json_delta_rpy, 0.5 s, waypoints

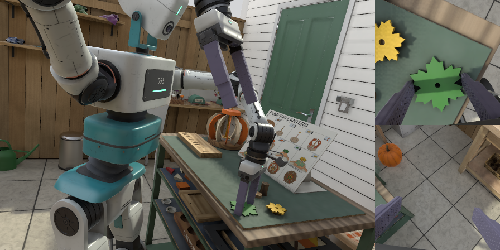R 441 -252 402, 49 -9 -87, -17 -99 0, 128. L 490 52 21, 0 0 -100, -29 -96 0, 86. Base. Camera 503 -783 459, -29 93 -24, 93 33 16

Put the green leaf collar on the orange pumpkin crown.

{"right": {"position": {"x": 0.2, "y": 0.0, "z": 0.0}}, "left": {"position": {"x": -24.0, "y": 135.9, "z": 83.7}, "rotation": {"roll": 0.5, "pitch": 0.0, "yaw": 0.0}, "grip": 0.59}, "base": {"forward": 0.2, "left": -0.1, "turn_left": 0.0}}
